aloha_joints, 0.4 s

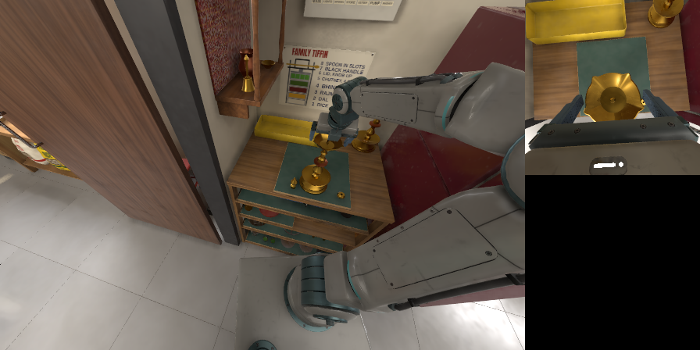R joints 101 20 102 118 -37 46 -143, 497 -110 270, 40 -13 -91, -30 -95 0, 110. Torso joints 524. Base. Camera 1 147 671, 65 -2 -76, -4 -100 0
[1.763, 0.347, 1.780, 2.063, -0.645, 0.806, -2.503, 1.00, 0.524, 0.000, 0.000, 0.000]

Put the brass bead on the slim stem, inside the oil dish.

[1.895, 0.392, 1.945, 2.026, -0.636, 0.910, -2.534, 1.00, 0.524, 0.000, 0.000, 0.000]
